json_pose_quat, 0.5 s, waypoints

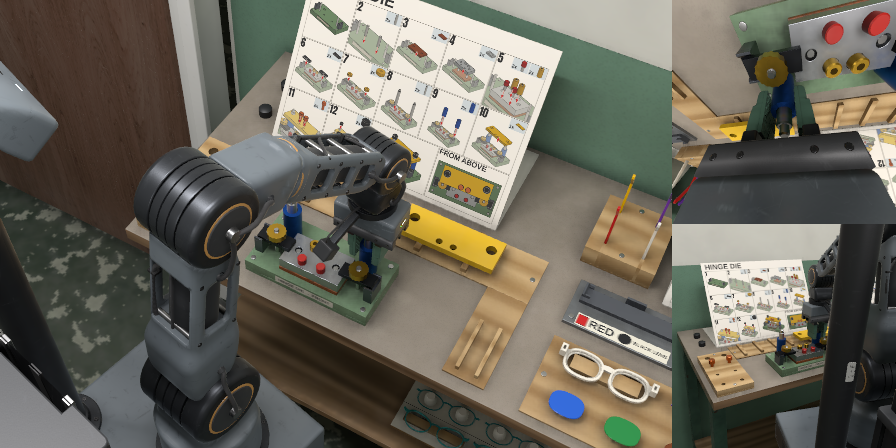R 393 3 80, 0 0 -100, -21 98 0, 26. Base. Camera -248 -487 1152, 47 41 -78, 67 -74 1
{"arm": {"position": [0.393, 0.003, 0.080], "rotation": [0.000, -0.108, 0.994, 0.001], "gripper": 0.026}, "base": [0.000, 0.000, 0.000]}

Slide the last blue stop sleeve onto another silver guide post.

{"arm": {"position": [0.392, 0.003, 0.079], "rotation": [-0.002, -0.108, 0.994, -0.001], "gripper": 0.041}}
